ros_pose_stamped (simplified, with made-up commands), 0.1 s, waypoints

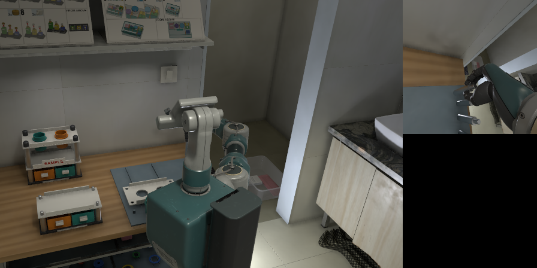R 668 -565 146, 1 0 -100, 60 -80 0, 13, tips 15 34 124, 24 61 125, 6 62 125, -10 40 59, -21 40 54. Base. Camera -563 638 1092, 61 -64 -47, -70 -72 7
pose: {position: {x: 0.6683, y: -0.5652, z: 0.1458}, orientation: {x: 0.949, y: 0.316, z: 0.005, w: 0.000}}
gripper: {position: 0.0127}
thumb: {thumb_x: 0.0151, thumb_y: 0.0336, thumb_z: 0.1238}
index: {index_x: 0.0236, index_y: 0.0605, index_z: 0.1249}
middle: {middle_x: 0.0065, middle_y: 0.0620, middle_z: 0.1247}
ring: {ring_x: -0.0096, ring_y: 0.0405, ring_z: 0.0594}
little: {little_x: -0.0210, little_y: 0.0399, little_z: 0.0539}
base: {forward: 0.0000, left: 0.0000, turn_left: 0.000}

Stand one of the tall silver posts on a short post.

pose: {position: {x: 0.6731, y: -0.5109, z: 0.1568}, orientation: {x: 0.934, y: 0.357, z: 0.005, w: -0.001}}
gripper: {position: 0.0000}
thumb: {thumb_x: 0.0155, thumb_y: 0.0429, thumb_z: 0.1208}
index: {index_x: 0.0227, index_y: 0.0559, index_z: 0.1237}
middle: {middle_x: 0.0061, middle_y: 0.0573, middle_z: 0.1231}
ring: {ring_x: -0.0096, ring_y: 0.0415, ring_z: 0.0571}
little: {little_x: -0.0207, little_y: 0.0399, little_z: 0.0524}
base: {forward: 0.0000, left: -0.0004, turn_left: -0.001}
